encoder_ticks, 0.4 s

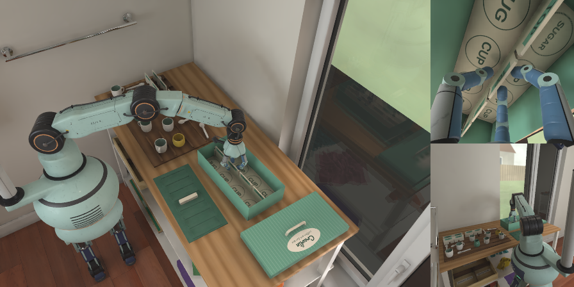R joints 114 72 46 5 66 -31, -320 -621 60, -3 3 -100, 7 -100 -3, 32, tips 0 -24 146, 21 12 146, -20 12 147. Torso joints 281. Base. Camera -1138 -50 1274, 58 -34 -73, -51 -86 0
3349,2871,2571,2106,2798,1701,32,0,-24,146,21,12,146,-20,12,147,281,0,0,2048

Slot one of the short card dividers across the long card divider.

3350,2842,2577,2105,2821,1702,32,0,-25,147,21,13,146,-20,13,146,281,0,0,2048
